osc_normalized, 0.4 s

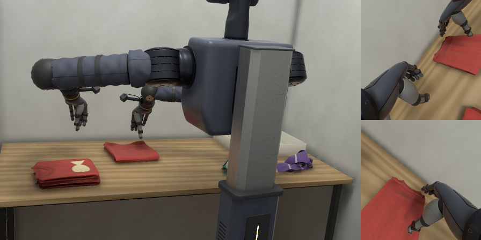R 608 98 96, 0 0 -100, 100 -6 0, 96, tips 15 -12 123, 21 106 124, 4 106 125, -13 107 121, -27 102 104. L 587 345 142, 1 0 -100, -87 50 -1, 49, tips 15 -15 125, 21 -79 126, 4 -79 126, -13 -80 122, -28 -82 109. Base. Camera -1074 692 610, 88 -41 -24, -41 -91 7

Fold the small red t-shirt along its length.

[-0.081, 0.134, -0.122, 0.003, 0.004, -0.241, -1.00, 0.000, 0.000, 0.000, 0.000, 0.000, 0.000, 0.000, 0.000, 0.000, 0.000, 0.000, 0.000, 0.000, 0.000, 0.000, -0.260, 0.114, 0.042, -0.060, -0.102, -0.072, -0.03, 0.000, 0.000, 0.000, 0.000, 0.000, 0.000, 0.000, 0.000, 0.000, 0.000, 0.000, 0.000, 0.000, 0.000, 0.000, 0.000, 0.000, 0.000]
